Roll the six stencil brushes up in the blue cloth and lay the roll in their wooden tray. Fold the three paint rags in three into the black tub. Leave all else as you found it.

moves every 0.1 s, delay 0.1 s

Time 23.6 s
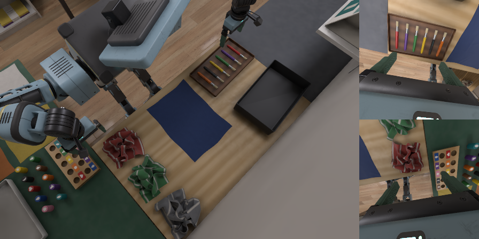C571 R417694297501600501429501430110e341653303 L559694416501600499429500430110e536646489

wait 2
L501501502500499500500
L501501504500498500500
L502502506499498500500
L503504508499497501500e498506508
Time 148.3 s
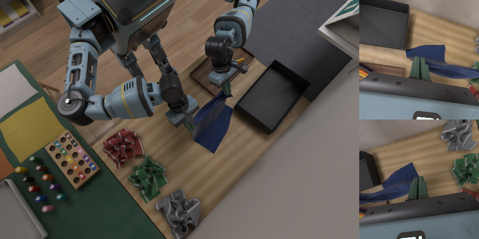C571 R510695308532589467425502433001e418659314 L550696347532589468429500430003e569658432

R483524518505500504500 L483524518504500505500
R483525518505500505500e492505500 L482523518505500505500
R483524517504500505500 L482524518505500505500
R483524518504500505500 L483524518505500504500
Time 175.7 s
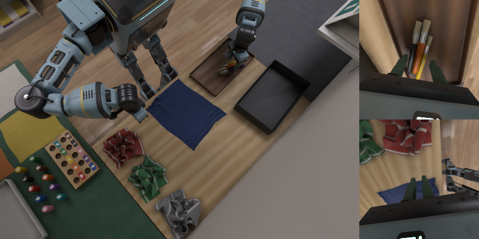C571 R455721329500600500430500572015e378665323 L573741412499600500461500592057e587675487

L500513500
L500512500
L500510500
L500507500
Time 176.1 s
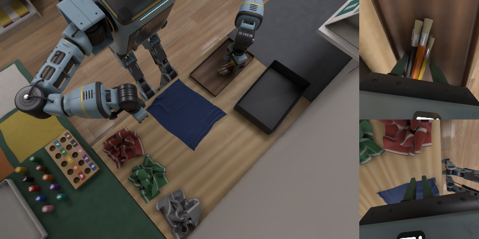C571 R455721329500600500430500572015e378666323 L573747412500600500461500592057e587677487

L500504500
hold
hold
hold
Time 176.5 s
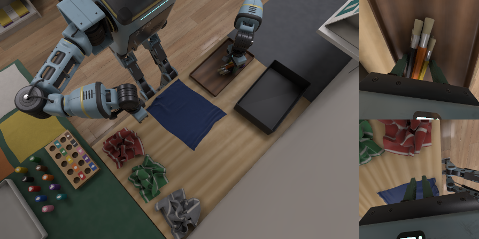C571 R455721329500600500430500572015e378666323 L573749412500600500461500592057e587678486

L500500501500500500497
hold
L500500500500500500497
hold
L500500500500500500497
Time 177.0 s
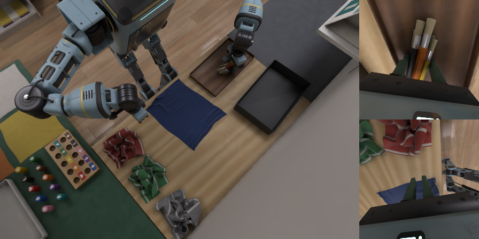C571 R455721329500600500430500572015e378666323 L573749412500600500461500592051e587678486

hold
L500500500500500500497
hold
L500500500500500500497
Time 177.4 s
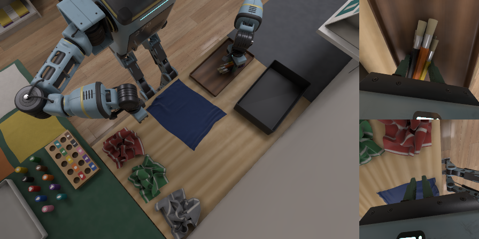C571 R455721329500600500430500572015e378666323 L573749412500600500461500592045e587678486

hold
L500500500500500500497
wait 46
L500499500
L500496500
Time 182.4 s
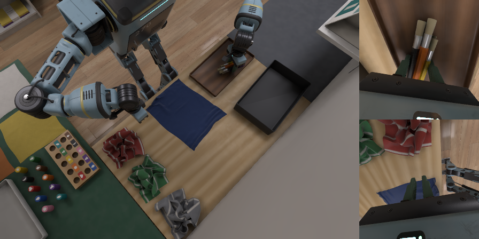C571 R455721329500600500430500572015e378666323 L573749412500600500461500592044e587678486

L500493500
L499489500
L499486500
L499485500
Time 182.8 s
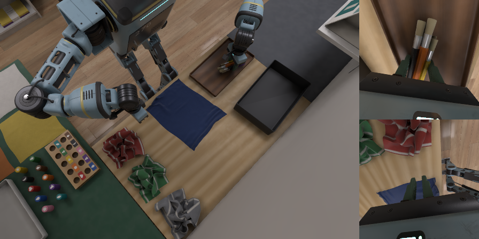C571 R455721329500600500430500572015e378666323 L572745413500600500461500592044e587677487

L499486500
L499489500
L499492500
hold
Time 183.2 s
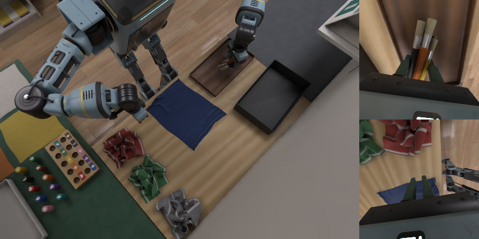C571 R455721329500600500430500572015e378666323 L572740413500600500461500592044e587674487

L500498500
hold
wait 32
L495498497500499500500
L489496493500498500500
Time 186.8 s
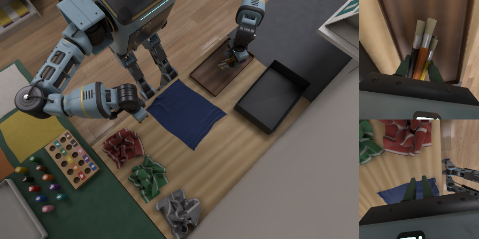C571 R455721329500600500430500572015e378666323 L572739413500600500461500592044e587674487

L483494488500497500500
L480493484500496500500
L479494482500496500500e499498476
L480497482500496500500
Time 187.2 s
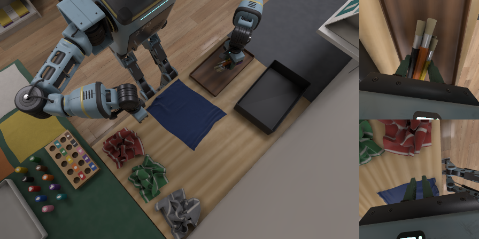C571 R455721329500600500430500572015e378666323 L565737408500600500457500590044e587674481

L480499481500496500500
L480499480500496500500
L480500480500496500500
L480500481500496500500
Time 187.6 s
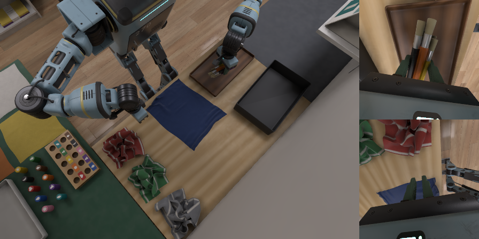C571 R455721329500600500430500572015e378666323 L557736400500600500452500588044e586675470

L480500481500496500500
L479500481500496500500
L479500480500496501500e491500475
L480500480500496501500
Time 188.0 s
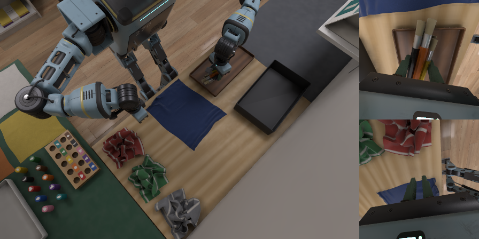C571 R455721329500600500430500572015e378666323 L549736392500600500447500585044e582677459

L481499480500496500500
L480500481500496500500
L480500481500496500500
L480500481500496500500
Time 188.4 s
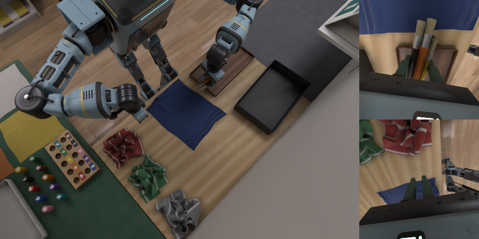C571 R455721329500600500430500572015e378666323 L539736382500600500441500581044e577677448

L480500480500496500500
L480501480500496500500
L480501481499496500500
L480500481499496500500
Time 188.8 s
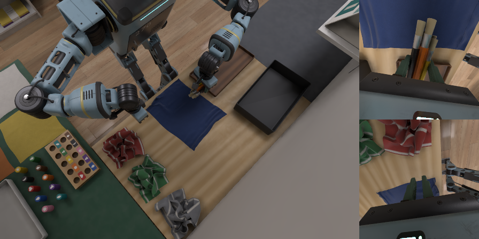C571 R455721329500600500430500572015e378666323 L530737373500600501436499577044e571679438

L480500480500496500500e482498479
L480501480500496500500e481497479
L480501480500497500500
L480502481500497500500
